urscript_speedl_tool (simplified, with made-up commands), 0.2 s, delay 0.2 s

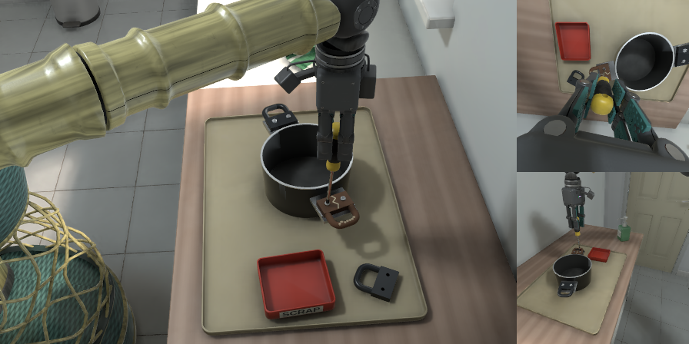R 85 602 619, 1 100 -1, 14 1 99, 27. Camera 836, -4 73 68, 100 5 0

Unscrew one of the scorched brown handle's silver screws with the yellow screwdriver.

speedl(in_tool([0.008, 0.010, 0.000, -0.01, 0.02, -2.07]), a=5)
rq_move(215)
